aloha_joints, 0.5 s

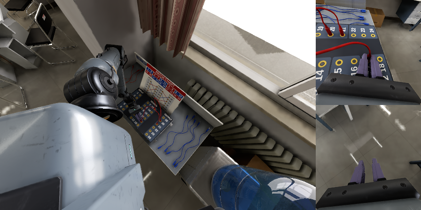R joints -2 4 -116 73 -36 -48 145, -278 33 820, -51 5 -86, -2 100 7, 24. L joints 21 66 -123 87 33 32 -154, 90 293 867, 20 -81 -55, -97 -24 0, 10. Torso joints 637. Base. Head 74 69. Camera 175 54 1744, 10 35 -93, 96 -27 0
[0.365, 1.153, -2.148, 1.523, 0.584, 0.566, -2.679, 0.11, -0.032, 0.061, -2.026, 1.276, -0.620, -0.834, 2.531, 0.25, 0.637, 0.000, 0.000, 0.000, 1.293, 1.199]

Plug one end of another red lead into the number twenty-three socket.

[0.371, 1.163, -2.153, 1.534, 0.577, 0.558, -2.687, 0.25, -0.032, 0.060, -2.026, 1.272, -0.619, -0.832, 2.530, 0.25, 0.638, 0.000, 0.000, 0.000, 1.293, 1.199]
